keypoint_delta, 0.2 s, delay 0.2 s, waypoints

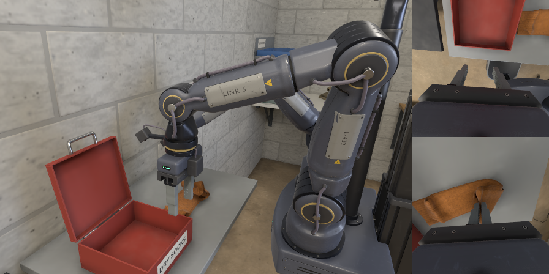R -38 491 868, 12 97 20, 47 -23 85, 5. L -44 353 540, 0 100 0, 41 0 91, 58. Base. Camera 1355, 1 35 94, 100 -3 0

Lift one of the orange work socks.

R491531483487506483500490538 L500500500 B500500500
